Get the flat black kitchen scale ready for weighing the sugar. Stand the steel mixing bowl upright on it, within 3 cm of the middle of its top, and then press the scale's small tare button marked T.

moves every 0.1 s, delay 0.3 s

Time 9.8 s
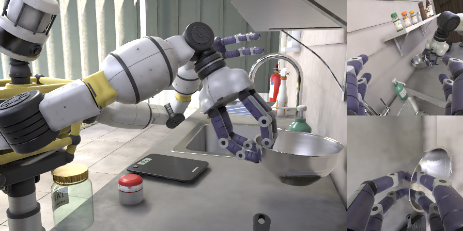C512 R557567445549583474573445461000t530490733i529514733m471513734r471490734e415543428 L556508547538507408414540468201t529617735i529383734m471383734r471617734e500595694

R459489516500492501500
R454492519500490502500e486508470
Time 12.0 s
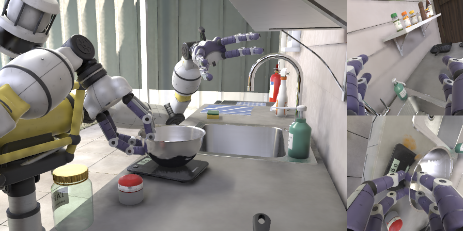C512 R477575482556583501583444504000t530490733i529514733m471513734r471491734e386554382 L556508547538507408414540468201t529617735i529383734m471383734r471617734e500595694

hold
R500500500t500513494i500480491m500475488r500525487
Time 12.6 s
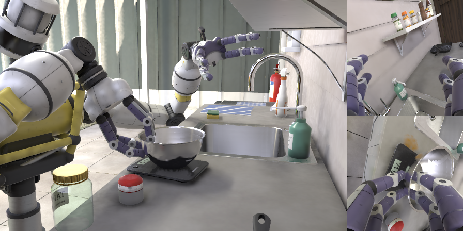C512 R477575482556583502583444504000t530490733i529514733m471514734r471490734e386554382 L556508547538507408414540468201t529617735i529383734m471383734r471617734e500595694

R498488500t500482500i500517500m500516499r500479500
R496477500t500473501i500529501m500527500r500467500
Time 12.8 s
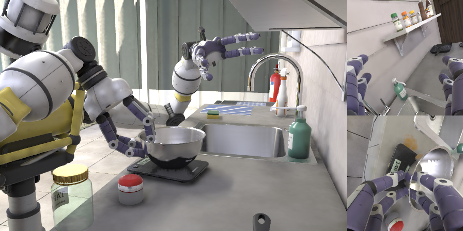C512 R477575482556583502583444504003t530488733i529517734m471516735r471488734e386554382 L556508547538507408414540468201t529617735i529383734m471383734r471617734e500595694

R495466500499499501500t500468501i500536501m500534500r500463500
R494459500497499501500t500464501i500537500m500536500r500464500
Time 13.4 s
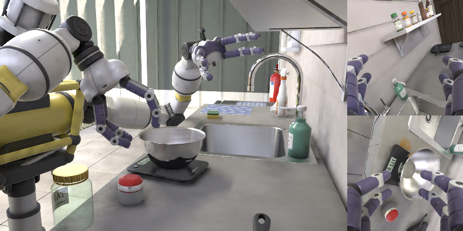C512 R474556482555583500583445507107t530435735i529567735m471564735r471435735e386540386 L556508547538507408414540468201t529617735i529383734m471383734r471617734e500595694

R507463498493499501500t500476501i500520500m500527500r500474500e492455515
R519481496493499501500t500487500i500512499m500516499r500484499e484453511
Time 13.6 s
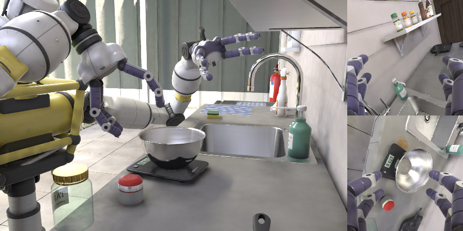C512 R472544482554584497584447512155t530412735i529593736m471589735r471411735e387531390 L556508547538507408414540468201t529617735i529383734m471383734r471617734e500594694

R526507496494499500500t500494499e481459506
R525528498494499499500t500494499e488477503
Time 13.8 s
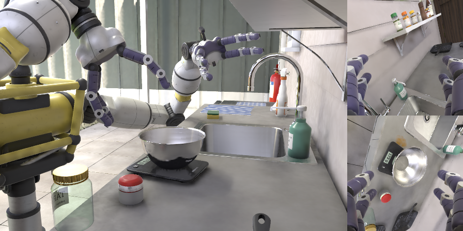C512 R473535481553585493584448515196t530389735i529611735m471610735r471390735e386522393 L556508547538507408414540468201t529617735i529383734m471383734r471617734e500595694

R522536499495499499500i500501500e500498501
R519535500496498499500t499500500
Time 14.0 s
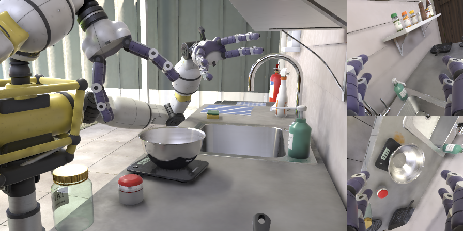C512 R478536480551585489585451519201t530386735i529616735m471616735r471384735e382512396 L556508547538507408414540468201t529617735i529383734m471383734r471617734e500595694

R517531500497498499500
R513526501497499499500t500501500
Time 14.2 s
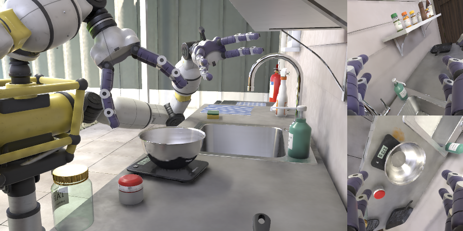C512 R483543480551585485585452521201t530382734i529616735m471616735r471384735e383511397 L556508547538507408414540468201t529617735i529383734m471383734r471617734e500595694

R508515501
R503505500
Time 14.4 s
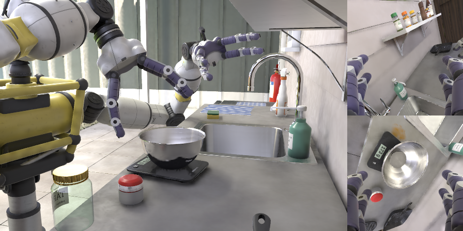C512 R487549480551584484585453524201t529383735i529617735m471616735r471384735e385513397 L556508547538507408414540468201t529617735i529383734m471383734r471617734e500595694

hold
hold
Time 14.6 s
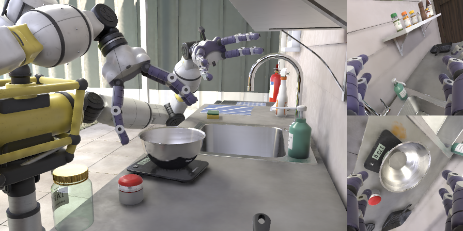C512 R489553480551584482585453524201t530383735i529617735m471616735r471384735e386514398 L556508547538507408414540468201t529617735i529383734m471383734r471617734e500594694

hold
hold
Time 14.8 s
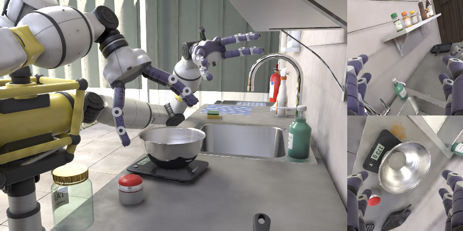C512 R489553480552584482585453524201t530383735i529617735m471616735r471384735e386515398 L556508547538507408414540468201t529617735i529383734m471383734r471617734e500594694

R508511499
R516521499
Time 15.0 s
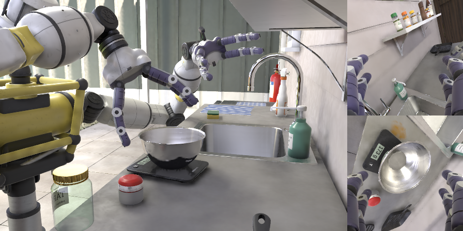C512 R489553480552584483585453524201t530383735i529617735m471616735r471384735e386515398 L556508547538507408414540468201t529617735i529383734m471383734r471617734e500594694

R518528498
R514525499
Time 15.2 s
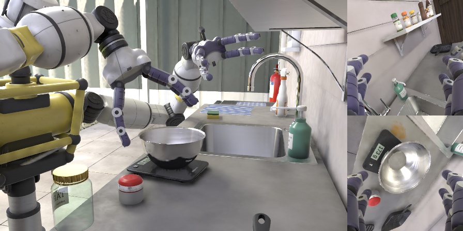C512 R490554480552584483585453524201t530383735i529617735m471616735r471384735e386516398 L556508547538507408414540468201t529617735i529383734m471383734r471617734e500594694

R507522500
R504520500
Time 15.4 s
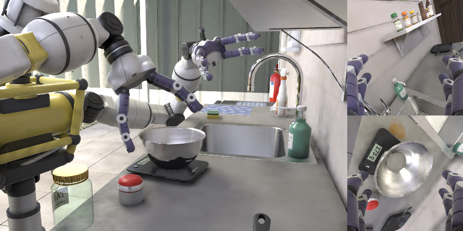C512 R494561479551584483585453524201t530383735i529617735m471616735r471384735e388519398 L556508547538507408414540468201t529617735i529383734m471383734r471617734e500594694

R501516501
R500512500
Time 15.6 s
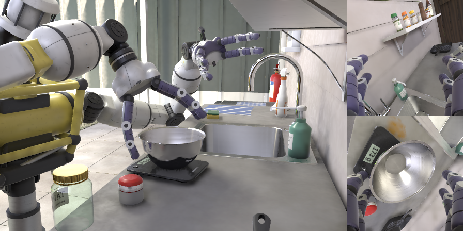C512 R496565479551584482585453524201t530383735i529617735m471616735r471384735e390521398 L556508547538507408414540468201t529617735i529383734m471383734r471617734e500594694

R500506500
hold
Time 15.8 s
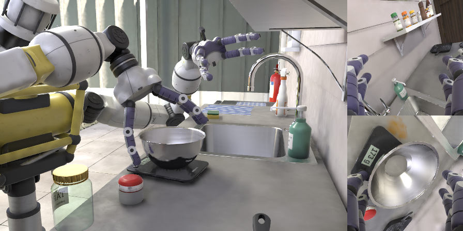C512 R496569479552584482585453524201t530383735i529617735m471616735r471384735e390523397 L556508547538507408414540468201t529617735i529383734m471383734r471617734e500595694

hold
hold
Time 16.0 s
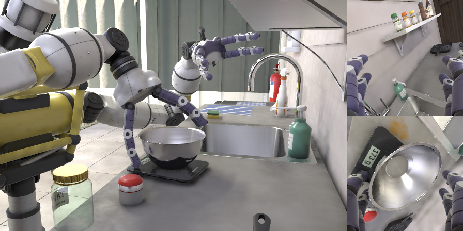C512 R496569479550585483585454524201t529385735i529617735m471616735r471384735e390523397 L556508547538507408414540468201t529617735i529383734m471383734r471617734e500594694

R499494500t501497499
R497482500
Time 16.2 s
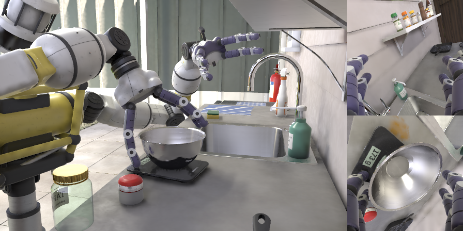C512 R496570479550585483586455524201t529385735i529617735m471616735r471384735e391523398 L556508547538507408414540468201t529617735i529383734m471383734r471617734e500595694

R492469499t500497499
R487462499t499500500
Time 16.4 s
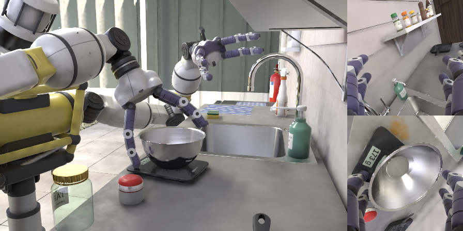C512 R496569479550585483586455524201t529384735i529617735m471616735r471384735e390523398 L556508547538507408414540468201t529617735i529383734m471383734r471617734e500595694

R480459499t500501500
R475460499
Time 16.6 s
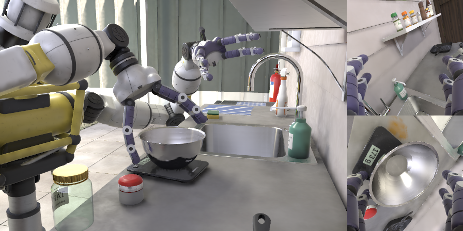C512 R494563479551584483585453524201t530382734i529617735m471616735r471384735e389520398 L556508547538507408414540468201t529617735i529383734m471383734r471617734e500595694

R474461499
R475466498500500501500
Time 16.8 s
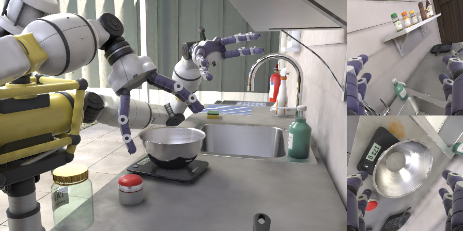C512 R491554479552584483585453525201t529383734i529617735m471616735r471383735e386516397 L556508547538507408414540468201t529617735i529383734m471383734r471617734e500595694

R478469499e485479501
R480473499e479470503
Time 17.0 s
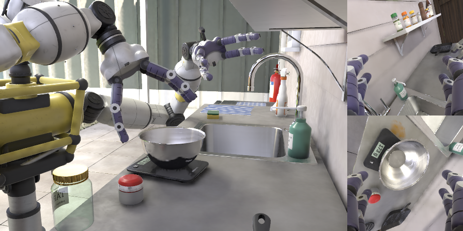C512 R485546479553583483584452525201t530383734i529617735m471616735r471384735e383511397 L556508547538507408414540468201t529617735i529383734m471383734r471617734e500595694

R482475499e479472503
R485479499
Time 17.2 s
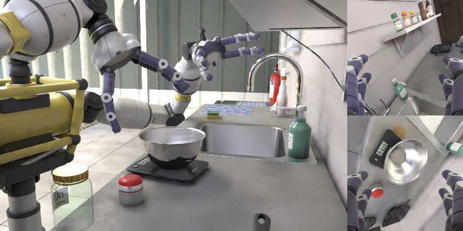C512 R480539478552584483584452525201t530383734i529617735m471616735r471384735e379507396 L556508547538507408414540468201t529617735i529383734m471383734r471617734e500595694

R493489499
hold
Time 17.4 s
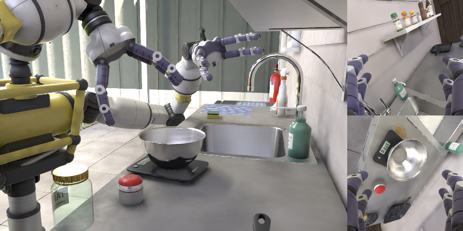C512 R476533478552583483584452525201t530383734i529617735m471616735r471384735e374501397 L556508547538507408414540468201t529617735i529383734m471383734r471617734e500595694

hold
hold
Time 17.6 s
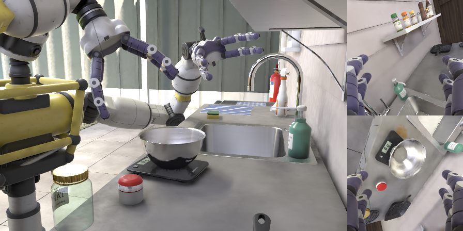C512 R474531478552584483584452525201t530383734i529617735m471616735r471384735e373499397 L556508547538507408414540468201t529617735i529383734m471383734r471617734e500595694

hold
hold
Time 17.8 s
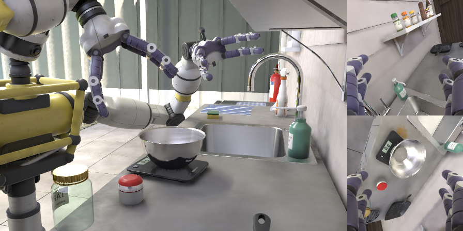C512 R474530478552584483585453525201t530383734i529617735m471616735r471384735e373499397 L556508547538507408414540468201t529617735i529383734m471383734r471617734e500595694

hold
hold
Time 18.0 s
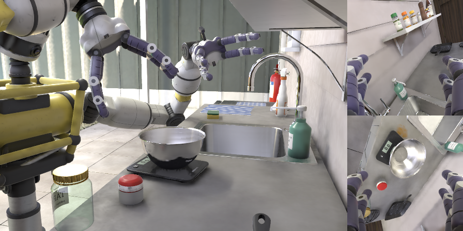C512 R474531478552584483585453525201t530383734i529617735m471616735r471384735e373499397 L556508547538507408414540468201t529617735i529383734m471383734r471617734e500595694

hold
hold
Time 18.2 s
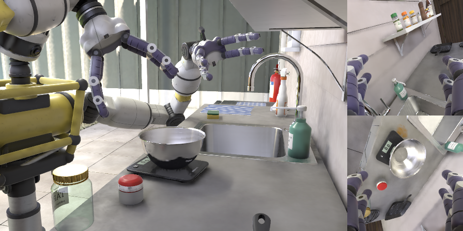C512 R474531478552584483585453525201t530383734i529617735m471616735r471384735e373499397 L556508547538507408414540468201t529617735i529383734m471383734r471617734e500595694

hold
hold
